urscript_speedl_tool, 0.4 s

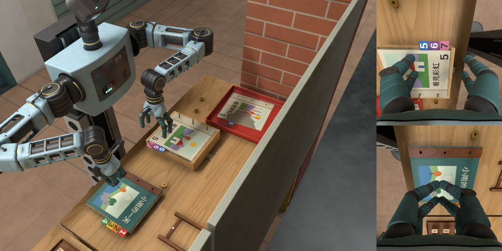R -296 918 652, 6 99 8, 84 0 -54, 0, tips 18 -5 131, 19 7 131, -19 6 131, -19 -7 131. L -168 917 893, -6 99 -8, -84 -1 54, 90, tips 19 53 131, 19 -53 131, -19 -53 131, -19 53 131. Base. Camera 1048, -3 71 70, 100 5 0

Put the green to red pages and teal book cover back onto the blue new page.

speedl(in_tool([-0.198, -0.022, 0.009, 0.00, 0.00, 0.00]), a=5) # right
rq_move(255) # right
set_thumb([0.000, 0.000, 0.000]) # right
set_index([0.000, 0.004, -0.001]) # right
set_middle([0.000, 0.003, 0.000]) # right
set_ring([0.000, 0.000, 0.000]) # right
speedl(in_tool([0.209, -0.005, 0.049, -0.01, -0.01, 0.00]), a=5) # left
rq_move(48) # left
set_thumb([0.000, 0.000, 0.000]) # left
set_index([0.000, 0.000, 0.000]) # left
set_middle([0.000, 0.000, 0.000]) # left
set_ring([0.000, 0.000, 0.000]) # left
set_base([0.000, 0.000, 0.000])
